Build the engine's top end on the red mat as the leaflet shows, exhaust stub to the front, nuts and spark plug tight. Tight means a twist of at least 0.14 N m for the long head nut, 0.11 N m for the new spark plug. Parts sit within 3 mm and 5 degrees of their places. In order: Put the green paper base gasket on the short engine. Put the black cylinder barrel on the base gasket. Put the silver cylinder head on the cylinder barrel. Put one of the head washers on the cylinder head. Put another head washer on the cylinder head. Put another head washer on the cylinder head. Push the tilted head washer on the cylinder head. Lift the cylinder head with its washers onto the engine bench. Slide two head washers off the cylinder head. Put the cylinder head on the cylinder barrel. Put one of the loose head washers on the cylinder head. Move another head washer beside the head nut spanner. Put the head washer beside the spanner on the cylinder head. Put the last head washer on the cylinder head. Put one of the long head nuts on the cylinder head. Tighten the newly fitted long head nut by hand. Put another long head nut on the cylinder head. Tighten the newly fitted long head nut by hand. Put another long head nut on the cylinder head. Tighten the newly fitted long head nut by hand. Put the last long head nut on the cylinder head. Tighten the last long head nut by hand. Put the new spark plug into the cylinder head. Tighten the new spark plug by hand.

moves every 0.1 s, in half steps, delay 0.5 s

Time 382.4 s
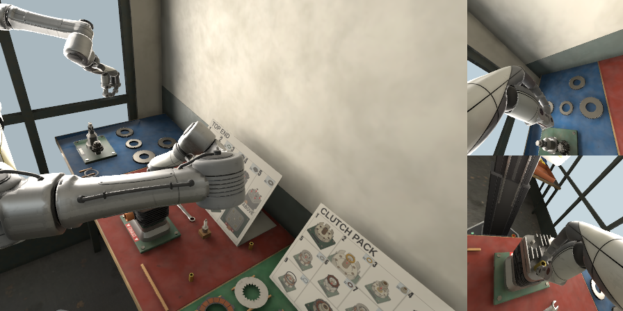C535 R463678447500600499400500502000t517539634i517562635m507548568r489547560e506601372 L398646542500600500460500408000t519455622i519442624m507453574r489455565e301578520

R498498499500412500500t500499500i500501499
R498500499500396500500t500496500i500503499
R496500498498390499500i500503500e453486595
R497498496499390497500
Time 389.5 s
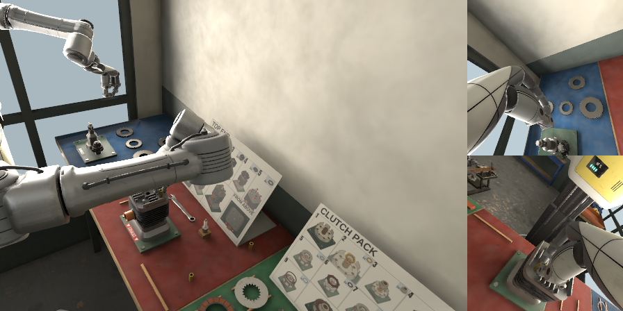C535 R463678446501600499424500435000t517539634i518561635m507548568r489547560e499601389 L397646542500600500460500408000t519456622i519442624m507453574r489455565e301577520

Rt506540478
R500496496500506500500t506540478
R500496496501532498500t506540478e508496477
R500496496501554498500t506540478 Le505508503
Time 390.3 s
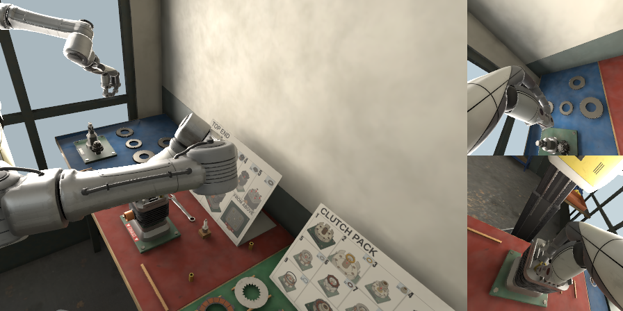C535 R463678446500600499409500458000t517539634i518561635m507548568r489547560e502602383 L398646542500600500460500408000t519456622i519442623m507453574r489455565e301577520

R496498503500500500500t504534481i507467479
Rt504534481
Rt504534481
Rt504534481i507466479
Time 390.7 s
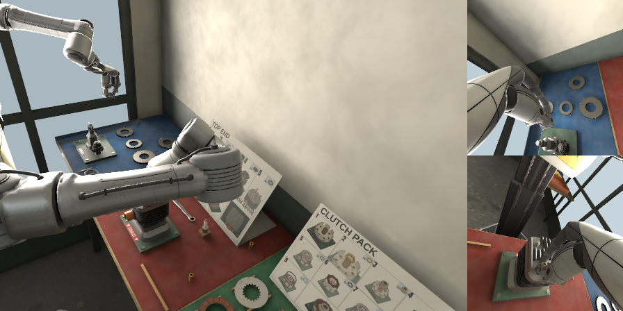C535 R463678445500600498401500483000t517541633i518561635m507548568r489547560e504601376 L398646541500600500460500408000t519456622i519442623m507453574r489455565e301578520

Rt503529485i506470483
Rt501513495i502487494
Rt499496500i498509502m500500502r500499503
Rt499491500i498515503m500497504r500498506
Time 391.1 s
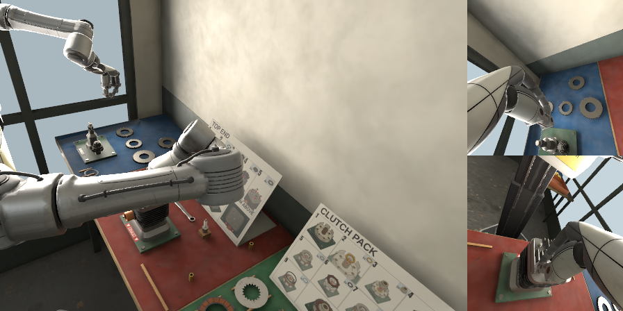C535 R464678444500600498401500483000t518545632i518557633m507548568r489547560e505601375 L398646542500600500460500408000t519456622i519442624m507453574r489455565e301578520

R495498506t498489500i498518504m500499507r500497507
Rt499492501i497521505m500500504r500498507
Ri496524506m499500503r500499505
R491498504i495526506m499500502
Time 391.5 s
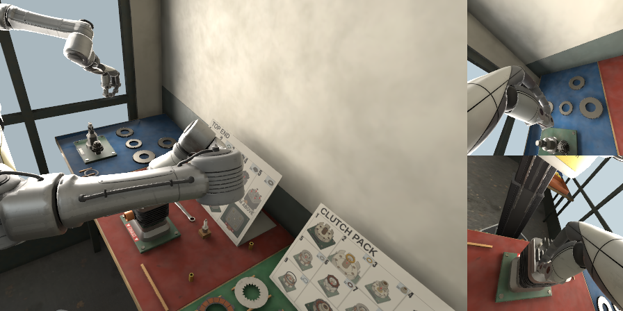C535 R464678444500600498401500483000t517543633i519551631m507548568r489547560e505601375 L398646541500600500460500408000t519456622i519442623m507453574r489455565e301578520

Ri495529506m500500502r500500502
Ri496520502m500500502
Rt500501500i500496499m500500502
Ri501489499m500500502
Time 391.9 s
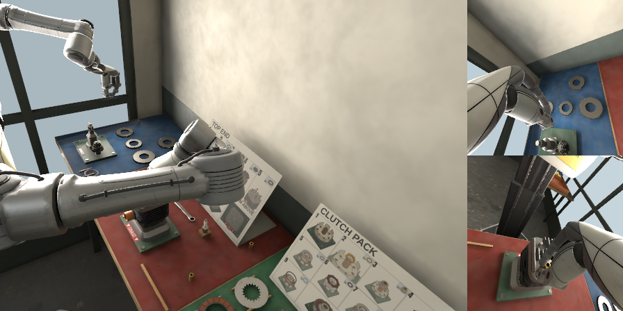C535 R465678444500600498401500483002t516532633i519555631m507547574r489543569e505600375 L398646541500600500460500408000t519456622i519442623m507453574r489455565e301578520

Ri502489499m500500502
Rm500500503
hold
R496498503m500501502
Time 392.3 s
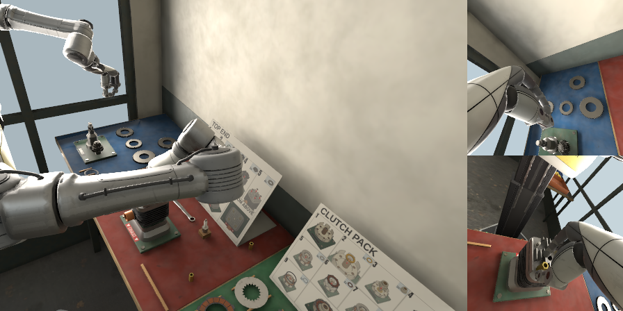C535 R463678446500600498401500483017t515531634i514583637m507547577r489543571e504601376 L397647542500600500460500408000t519456622i519442624m507453574r489455565e300578520

R494494511i500499500
R494492512502488501500
R496494507502454501500
R500498500502424501500
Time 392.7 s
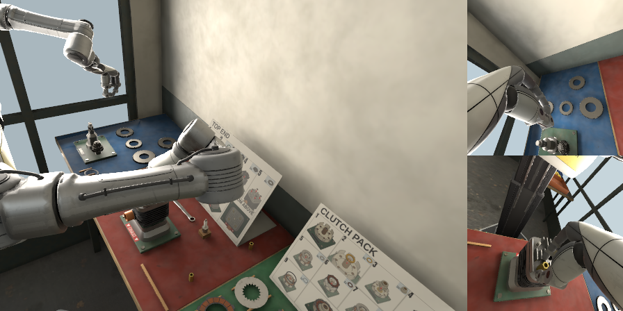C535 R464678445500600498401500483011t516532634i516572636m507546579r489543571e504601376 L398646542500600500460500408000t519456622i519442623m507453574r489455565e301578520

R498500499500410500500
R498500499500408500500
R497498496498406499500
R500498496498408499500
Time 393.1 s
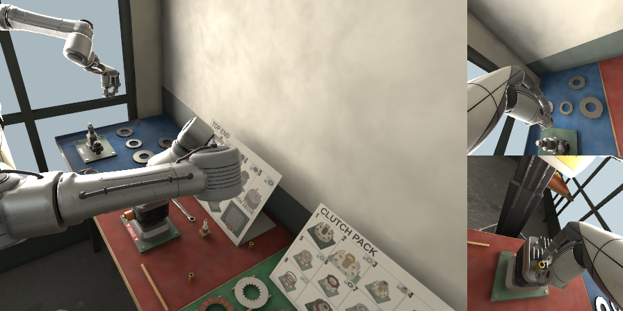C535 R463677447500600499402500480011t516532634i517571636m507547581r489543571e504601378 L398646542500600500460500408000t519456622i519442623m507453574r489455565e301578520

R500498496498408499500
R500498496498420499500
R499498497498454499500
R499498497
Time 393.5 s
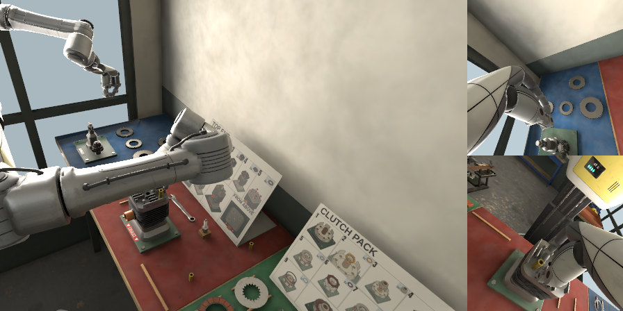C535 R463677448499600500429499429010t516532634i517571636m507547581r489543571e497601392 L398646542500600500460500408000t519456622i519442624m507453574r489455565e301578520

hold
hold
R498500490t500501501i500498500e500498500
R498502486t500503501i500495500e501496498
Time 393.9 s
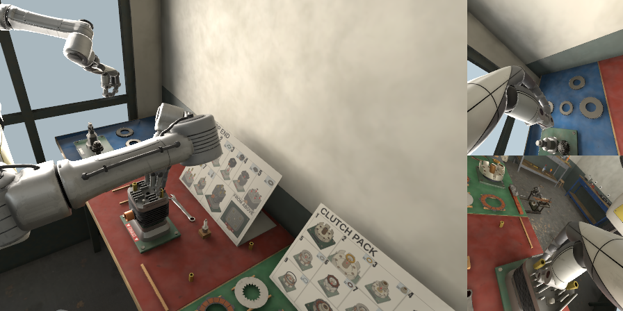C535 R463677448499600499489499401010t516532634i517571636m507547581r489543571e490597402 L398646542500600500460500408000t519456622i519442623m507453574r489455565e301578520

Rt500504500
R499500493t501506500i500495500
Rt501506500i501495500
Rt501502500i501495500
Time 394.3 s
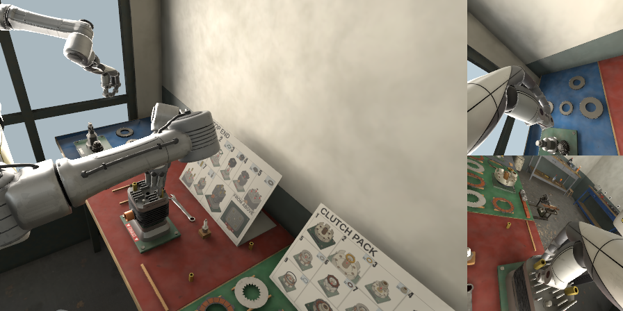C535 R463677448500600498491498400010t516532634i517571636m507547581r489543571e490596403 L398646542500600500460500408000t519456622i519442623m507453574r489455565e301578520

Rt500499500i501494500
Rt502510497i501491497m500500499
Rt505527490i504476489m500500497r500500497
R499500497502502501500t508541480i507464478m500500496
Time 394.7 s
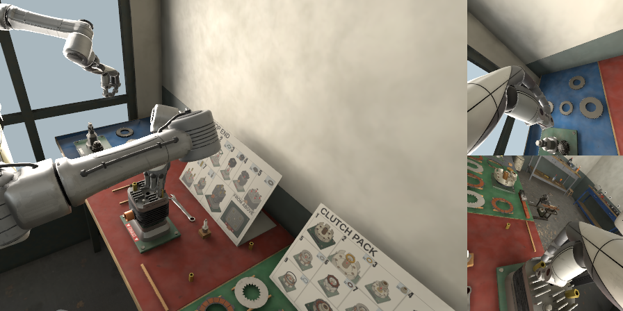C535 R462678446500600498491498400004t516536635i517565636m507547581r489543571e490595402 L398646542500600500460500408000t519456622i519442623m507453574r489455565e301578520

R499498497500520500500t509543477i508461476r500500497
R499498497500538500500m500500497r500500497
R500498496500530500500t506542477i508461476m500500497r500500497
R500498496t506542477m500500497r500500497
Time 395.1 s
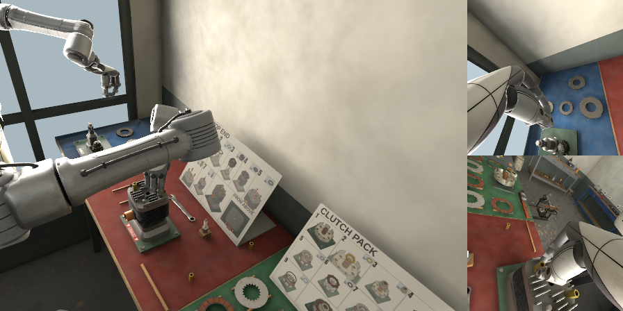C535 R462678446500600498491498400001t516537635i517562636m507547580r489543571e490596402 L398646542500600500460500408000t519456622i519442623m507453574r489455565e301578520

R499498497501504498500t506543477m500500497r500501497
Rt506543477m500500497r500501497
Rt506542477m500500497r500501497
R502498496500502500500t506542477m500500497
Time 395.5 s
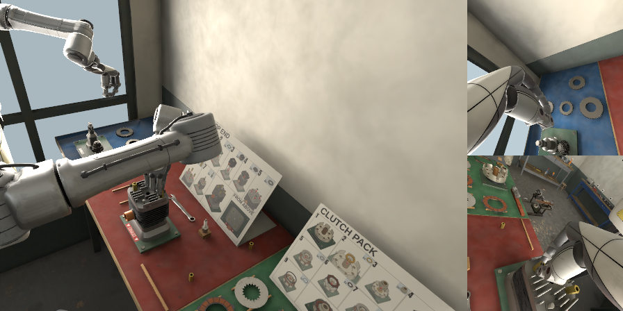C535 R462678446499600498475498403000t517539634i518561635m507547576r489543567e492597400 L398646542500600500460500408000t519456622i519442624m507453574r489455565e301578520

R502498496500512500500t506542477m500500497r500501498
R502498496500520500500t506542477m500501497
R502498496500518500500t506542477r500502499
Rt506542477
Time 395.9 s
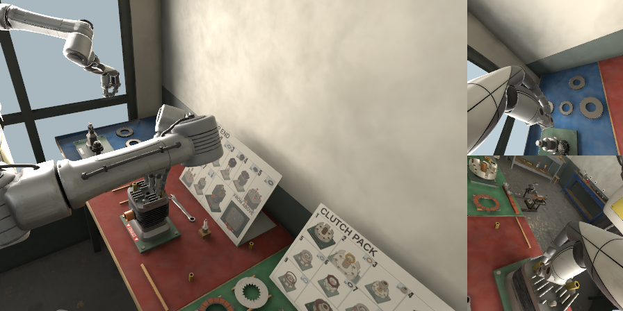C535 R462678446500600499472499404000t517539635i518561635m507547572r489544563e492597400 L397646542500600500460500408000t519456622i519442623m507453574r489455565e301578520

Rt505540478i508462477
Rt505539478
R503498495500500500500t505539478
Rt505539478
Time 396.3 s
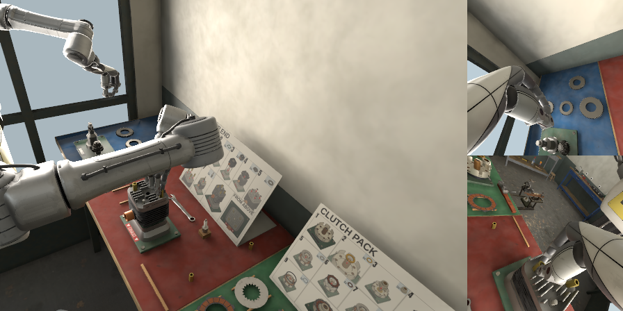C535 R462678447499600499464498407000t517540634i517560635m507548568r489545561e493598399 L397646542500600500460500408000t519456622i519442623m507453574r489455565e301578520

Rt505538479
Rt505538479
Rt504533484i507468482
Rt501515495i502486494
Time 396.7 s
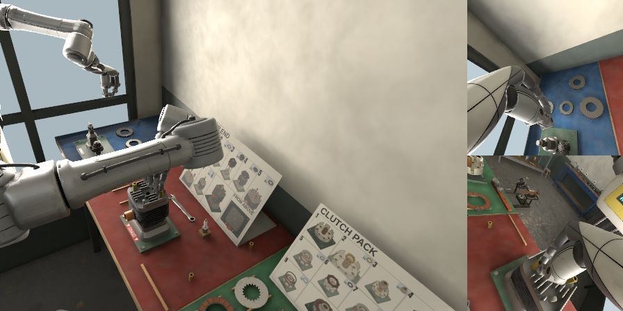C535 R461678447499600499463498407000t517541634i518560635m507549568r489547560e493598399 L397646542500600500460500408000t519456622i519442623m507453574r489455565e301578520

Rt500499500i500501500
hold
R504500493t500500499
Rt500501499i500499499
Rt500500499i500501499
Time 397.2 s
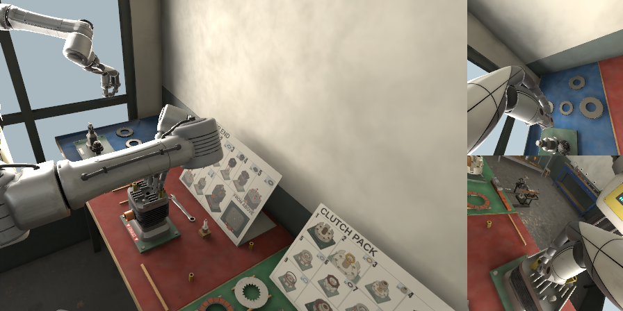C535 R461678447499600498462498407000t517542634i518559635m507548568r489547560e493599399 L397646542500600500460500408000t519456622i519442623m507453574r489455565e301578520

Rt499496499i499505499m500500502r500499502
Rt499494500i499507500m500499505r500498505
Rt499494501i499507501m500497506r500499506
Rt500497501i500503501m500499507r500499506
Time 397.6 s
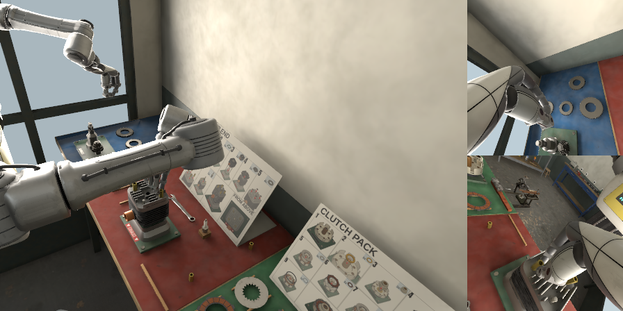C535 R462678447499600499462498407001t517538634i517562635m507548568r489547560e493598399 L398646542500600500460500409000t519456622i519442623m507453574r489455565e301578520

Rt500500501i500500501r500499505
Rm499501505r500498504
R499498497i500499500m499500502r500499503
Rm500500502
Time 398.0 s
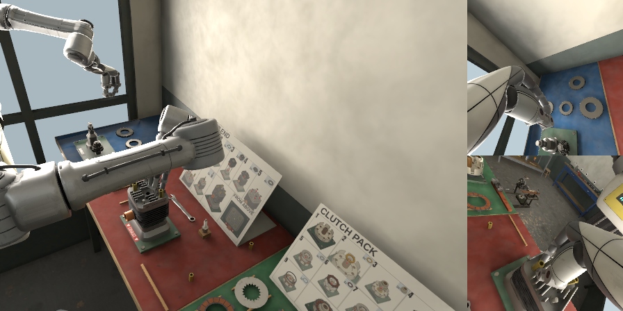C535 R462678447499600498462498407009t516533634i516569635m507547572r489545565e493598399 L398646542500600500460500408000t519456622i519442624m507453574r489455565e301578520

Rm500500502
hold
hold
hold
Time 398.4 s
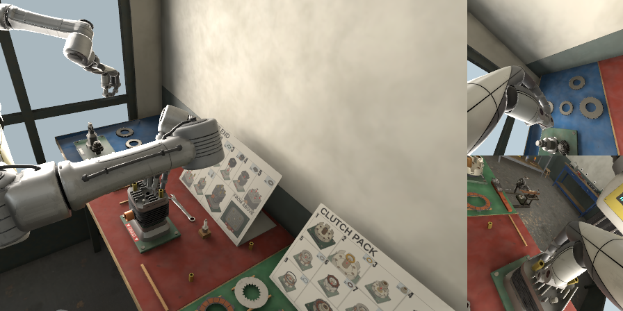C535 R462678447499600498463498407009t516533635i517569636m507547578r489543571e493598399 L398646542500600500460500408000t519456622i519442623m507453574r489455565e301578520

hold
R498498499
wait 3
R506498489
R512498486500496500500
R510498489502478501500
R505498496502456501500
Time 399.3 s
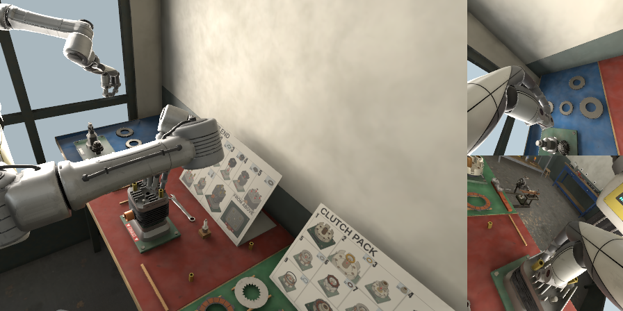C535 R462678447499600498463498407009t516533635i517569636m507547580r489543571e493598399 L398646542500600500460500408000t519456622i519442623m507453574r489455565e301578520

R499498497500444500500
R496498498500444500500
R499498497500464500500
hold
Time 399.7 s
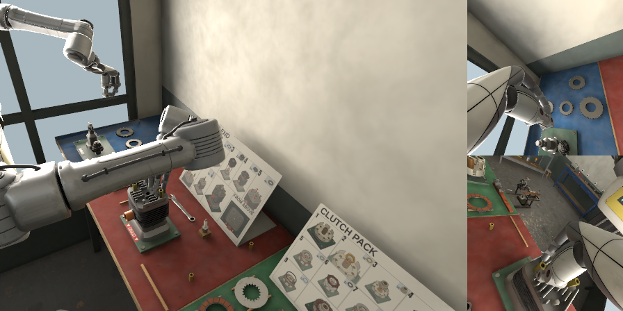C535 R463678446499600498465498406009t516533635i517569636m507547580r489543571e493598398 L398646542500600500460500408000t519456622i519442623m507453574r489455565e301578520

hold
hold
R496498498t501503500i500498500
R493498501t501506500i500494500
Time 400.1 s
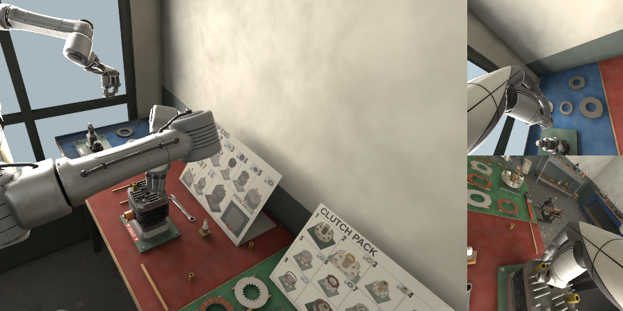C535 R463678446499600499501499400009t516533635i517569636m507547580r489543571e491595402 L397646542500600500460500408000t519456622i519442624m507453574r489455565e301578520

hold
Rt501505500i501494500
Rt500500499i501494500
Rt501509497i501491497
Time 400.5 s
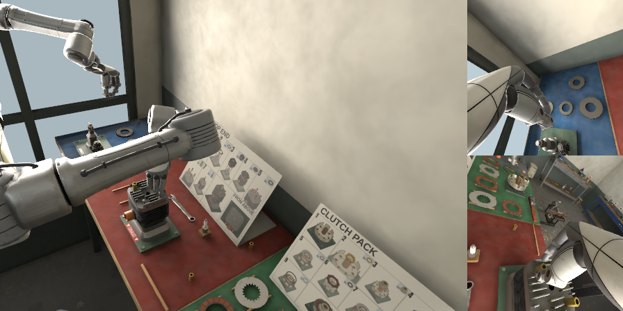C535 R463678446499600498504499400008t516533635i517569636m507547580r489543571e490595402 L398646542500600500460500408000t519456622i519442623m507453574r489455565e301578520

Rt503525490i504477489m500500497r500500497
Rt505540481i507465479
Rt506543477i508463477m500500496r500500497
R499498497501504498500t506542478m500500497r500500497
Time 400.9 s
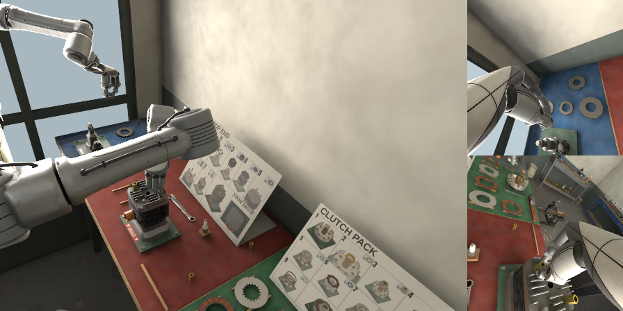C535 R463677446499600498503498400002t516537635i517564636m507547580r489543571e490595403 L397646542500600500460500408000t519456622i519442623m507453574r489455565e301578520

R499498497501522498500t506541478i508463477m500500497r500500497
R500498496500540500500t506541478m500500497r500500497
R500498496500532500500t506541478m500500497r500501497
R499498497500514500500t506542478i508463478m500500497r500501497
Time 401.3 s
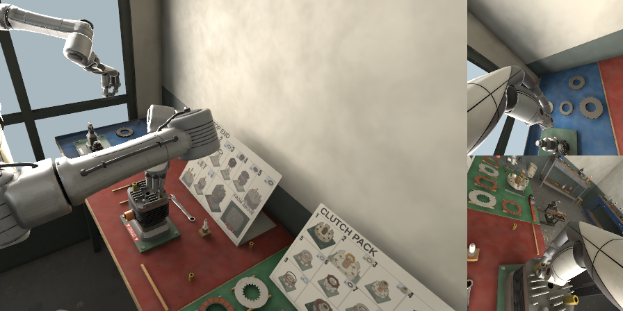C535 R463678446499600498503498400000t517539634i518561635m507547577r489543568e490595403 L398646542500600500460500408000t519456622i519442623m507453574r489455565e301578520

Rt506542478m500500497r500501497
Rt506542478m500500497
R500498496500504500500t506542478m500500497r500501498
R500498496500520500500t506542478m500501497
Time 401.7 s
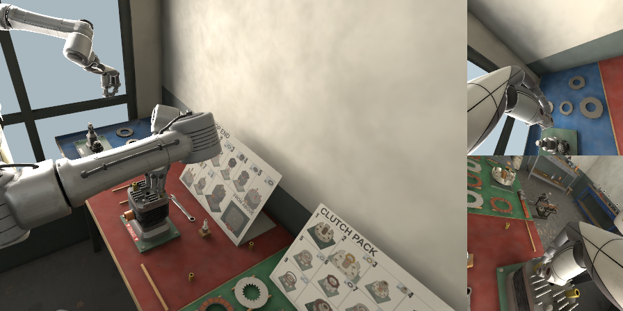C535 R463678446500600498484498401000t517538634i518560635m507547573r489544565e491597401 L398646542500600500460500408000t519456622i519442623m507453574r489455565e301578520

R499498497500532500500t506541478r500501499
R502498496500526500500t506542478m500501499r499501499
Rt506542478
R499498497t506542477
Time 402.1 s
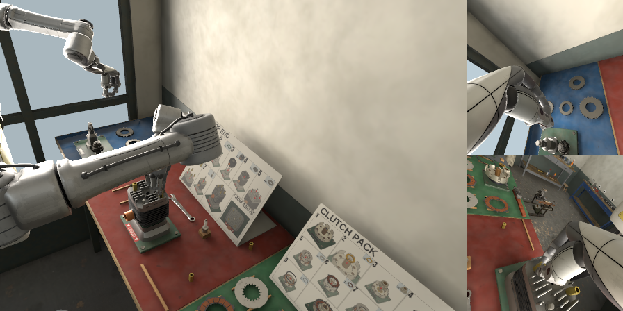C535 R463678446500600498483498402000t516538634i518560635m507547570r489545561e491597401 L398646542500600500460500408000t519456622i519442624m507453574r489455565e301578520

Rt506542477
Rt504533485i505471485
Rt501512496i501490496
Rt500499500i500501500
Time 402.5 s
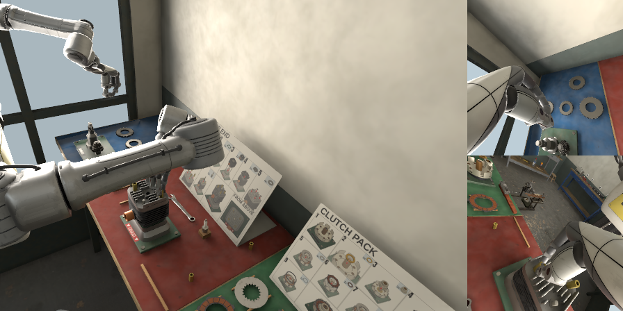C535 R463678446499600498468498405001t516538634i518560635m507549568r489546560e493598399 L398646542500600500460500408000t519456622i519442624m507453574r489455565e301578520

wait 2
Rt500500499i500500499
Rt500498500i500502500
Rt499494500i499507500m500499503r500499503
Rt499493500i498510500m500500505r500499506
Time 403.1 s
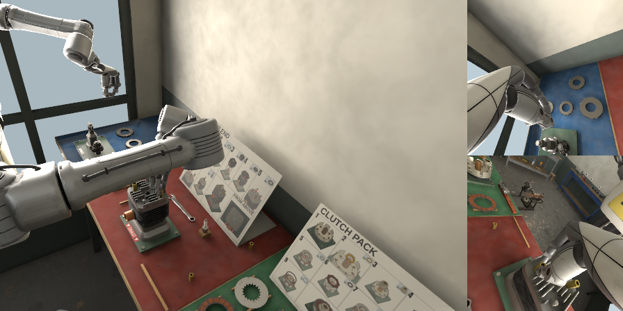C535 R463678446500600498468498405002t516536634i518562635m507549568r488546560e493598399 L398646542500600500460500408000t519456622i519442623m507453574r489455565e301578520

Rt499496500i498507500m500499508r501499506
R500498496t500499500i499502500r501499506
Rt500501500m500501504r500499505
Ri500498500m500500502r500499504
Rt500501500m500500502
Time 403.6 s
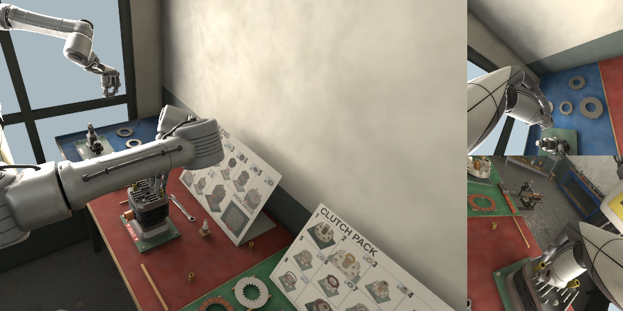C535 R463678446499600498468498405012t515530634i517569635m507548570r488545563e493598399 L398646542500600500460500408000t519456622i519442623m507453574r489455565e301578520

R499496497m500500502r500499501
R500484496500498500500m500500502
R503472490502492501500r500500501
R512462477503470499500m499500502
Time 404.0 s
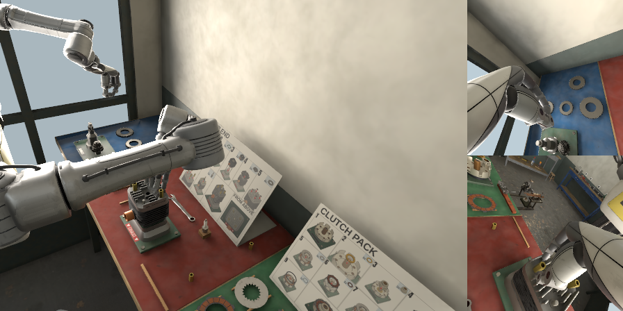C535 R463678446499600498468498405014t515529634i516572635m507548576r489544569e493598399 L398646542500600500460500408000t519456622i519442623m507453574r489455565e301578520

R522458462501446498500
R529466454500432500500m500500501e495434488
R531478449500430500500e495430484
R535498446500428500500e500448478
R538518441498428499500e509470471
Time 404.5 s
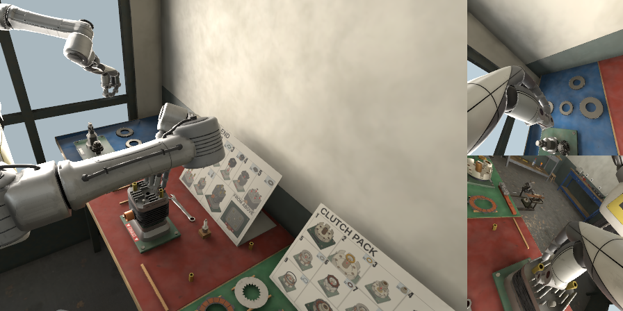C535 R463675446499600499470498405013t515530634i516571635m507547579r489543571e493596398 L398646542500600500460500408000t519456622i519442624m507453574r489455565e301578520

R542540436498428499500
R544556433500428500500
R543566430500428500500
R544570428500428500500
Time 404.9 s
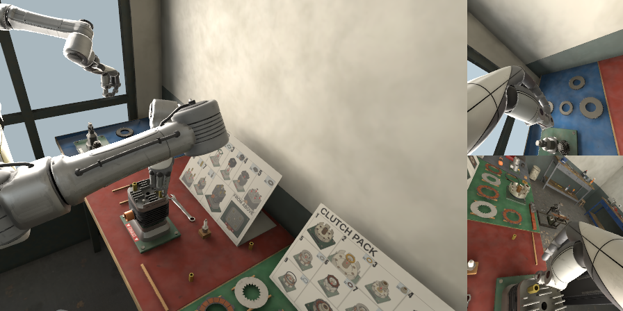C535 R468668437500600500513500401013t515530634i516571635m507547580r489544572e494584394 L398646542500600500460500408000t519456622i519442624m507453574r489455565e301578520

R544570428501428498500e530526439
R545570431501430498500
R545572431501430498500
R543570430500430500500
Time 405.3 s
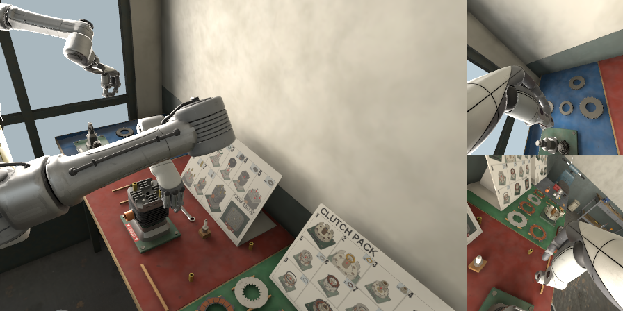C535 R478678424499600500565500424013t515530634i516571635m507547580r489544572e498581383 L398646542500600500460500408000t519456622i519442623m507453574r489455565e301578520

R534566439500438500500
R526562450500452500500
R518550466502468501500
R511534479502482501500
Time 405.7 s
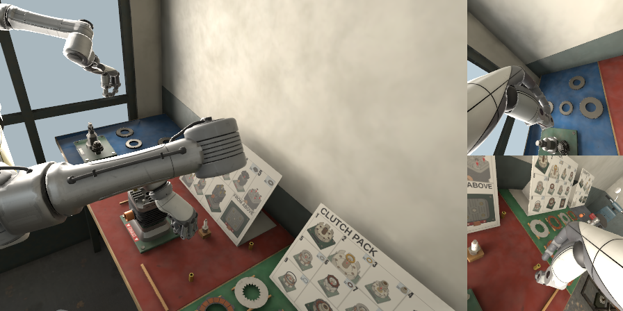C535 R487692410500600500594500465013t515530634i516571635m507547580r489544572e504585369 L398646542500600500460500408000t519456622i519442623m507453574r489455565e301578520

R506516489501492498500
hold
R499500497
hold
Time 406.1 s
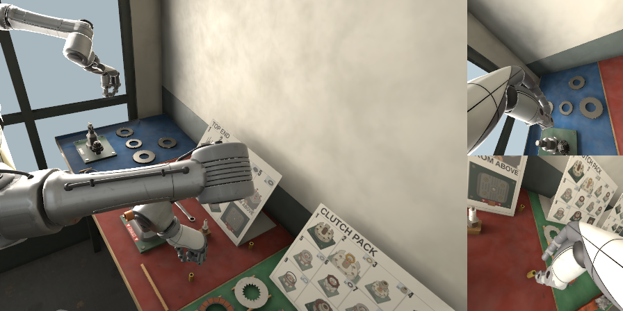C535 R494706399499600499600501505013t515530634i516571635m507547580r489544572e507590358 L398646542500600500460500408000t519456622i519442623m507453574r489455565e301578520

hold
hold
R501500498
hold
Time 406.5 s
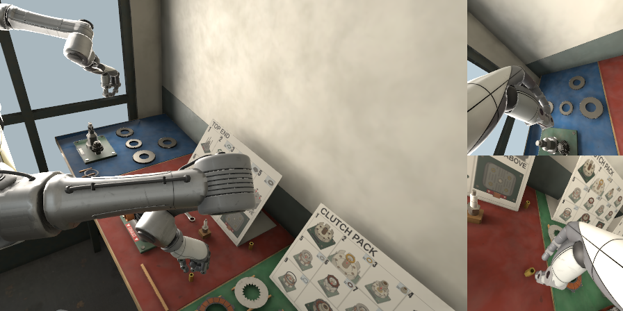C535 R495709397499600500599501511013t515530634i516571635m507547580r489544572e508591357 L398646542500600500460500408000t519456622i519442623m507453574r489455565e301578520

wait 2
R499500497500488500500
R499502497500474500500
R496508498502458501500e502498474
R494512499502448501500e506514440
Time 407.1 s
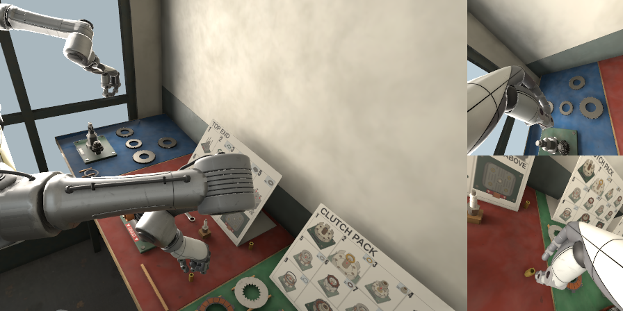C535 R496709398500600500599501511013t515530634i516571635m507547580r489544572e508591357 L398646542500600500460500408000t519456622i519442623m507453574r489455565e301578520

R494520499500444500500e508528423
R495526497502448501500e505536426
R496528498503466499500e504534448
R499526497e503532472
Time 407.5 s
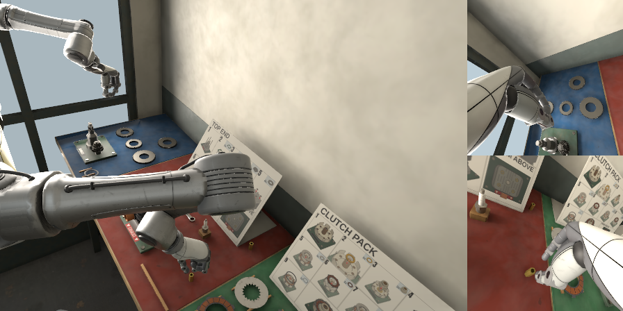C535 R496710398499600500596501527013t515530634i516571635m507547580r489544572e508591355 L398646542500600500460500408000t519456622i519442623m507453574r489455565e301578520

R500520500e502530483
R500512500502500501500e500524487
Re500512487
hold
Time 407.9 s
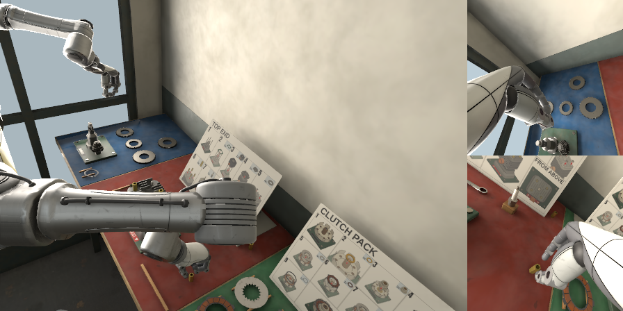C535 R495715398500600499582501558013t515530634i516571635m507547580r489544572e509597342 L398646542500600500460500408000t519456622i519442623m507453574r489455565e301578520

hold
hold
Rt501502500i500499500
Rt501506500i500496500
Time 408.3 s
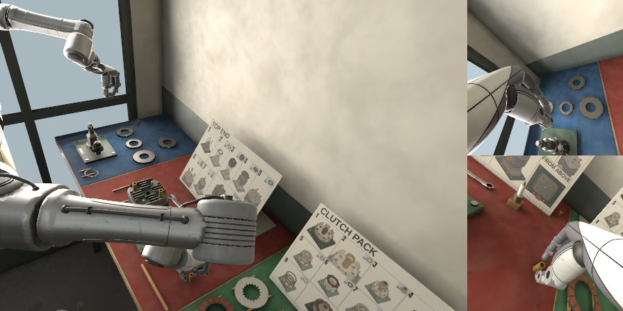C535 R495718398500600500581501559013t515530634i516571635m507547580r489544572e509601339 L398646542500600500460500408000t519456622i519442623m507453574r489455565e301578520

hold
Rt501505500i500496500
Rt501505500i501495500
hold
Rt501505500i501495500
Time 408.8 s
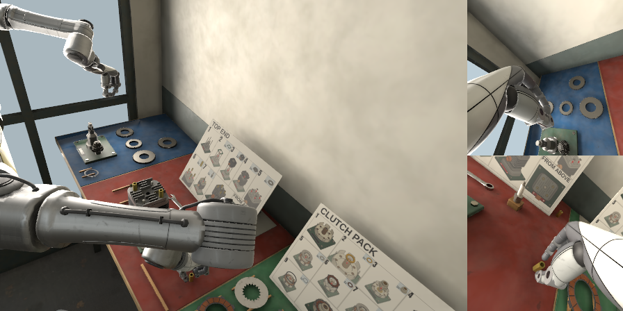C535 R495718398499600500581500559010t516532634i517570635m507547580r489544572e509601338 L398646542500600500460500408000t519456622i519442623m507453574r489455565e301578520

Rt500503499i500497499
Rt501507497i501493497m500500498r500500498
Rt501512496i501489496m500500496r500500497
Rt501513496i502488496r500500497
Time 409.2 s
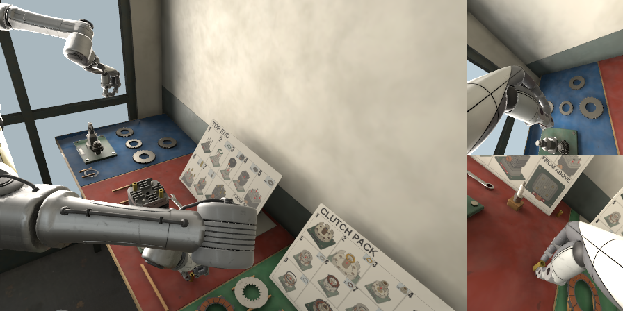C535 R495718398499600500581500559002t516538635i517565636m507547580r489544572e509601338 L398646542500600500460500408000t519456622i519442623m507453574r489455565e301578520

R499496497t501512496m500500497r500500497
R499492497t501512496m500500497r500500497
R498484499t501512496m500500497r500500497
R496476498t501512496m500500497r500500497
